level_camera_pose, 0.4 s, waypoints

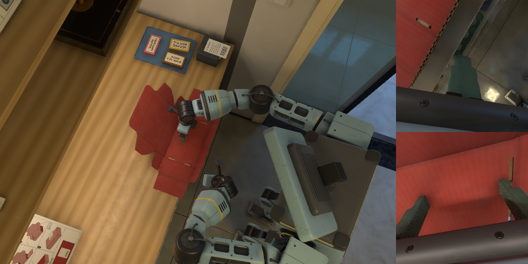R 63 1576 574, 7 100 -3, 34 0 94, 99. L 152 1561 358, -29 86 43, 95 32 0, 0. Base. Camera 1591, 7 94 34, 100 -7 0
R516894394507600497534500594099 L538890339471586543595532500000 B500500500

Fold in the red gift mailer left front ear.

R516896393509600498533499594099 L534892333479580556598516513000
